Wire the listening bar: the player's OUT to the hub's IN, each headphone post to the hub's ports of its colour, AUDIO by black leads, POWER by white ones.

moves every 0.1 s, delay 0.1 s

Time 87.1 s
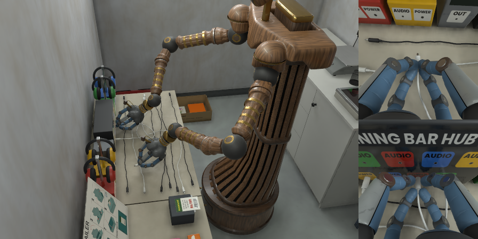C540 R407837640420559488531557576017t500478679i520500679m498516675r484501676e488745737 L448836557432572486436451559004t500510678i510500677m502487678r488502679e560744495

R507497501m492498496r504508496 L500475528e487501507
R506494502m494498498r503506498 L499470534499501502500
R506490502m494498499r502505499 L498471535499501503500
R507484501m495499500r502504500 L497473536499501503500
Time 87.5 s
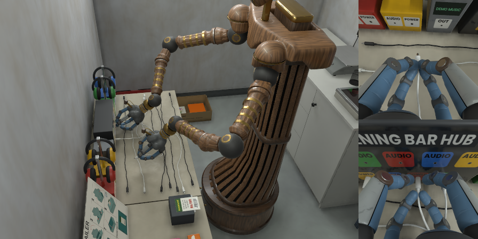C540 R407835640420558488530557576024t500475679i525500679m494519673r481505673e488744738 L447827567430571486437450559004t500510678i510500677m502487678r488502679e556743497

R510477502m499499501r502502501 L496475537499501502500
R517469506500502499500m502498501r500499502 L494479539499501502500
R523465514500503497500m502503503r496498504 L493484541500501503500
R525470526500503497500m503504503r495497504 L491490542500500503500e472511525
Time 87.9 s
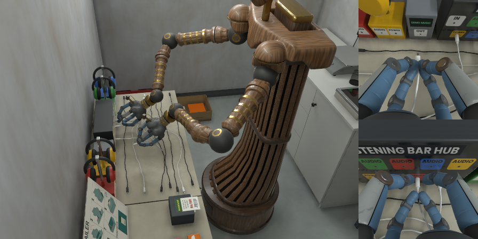C540 R411826641420559489531557576026t500475679i525500679m492521675r481507675e488739741 L445816583428568487440448561004t500510678i510500677m502487678r488502679e545742504

R522477539500504497500m507504503r496494503 L490496542499500503500e471515530
R520484546500504497500 L488502542499501503500
R518486549500503497500 L486507541
R518488549501503497500r499499500 L485512538500501503500
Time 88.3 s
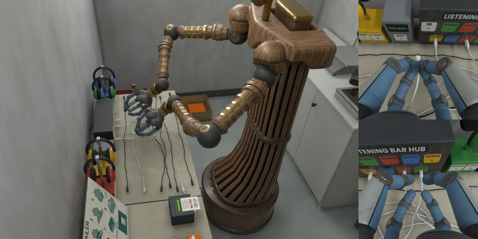C540 R422816656422562493538556574030t500475679i525500679m499525679r476501679e491730756 L441814601425565487443446562004t500510678i510500677m502487678r488502679e533747516

R518489549501504496500 L485516537499501503500
R518490549500504496500e522488538 L483519533499501503500
R517490549500504497500 L481521530500501503500
R517491549501504497500 L478523526500502503500
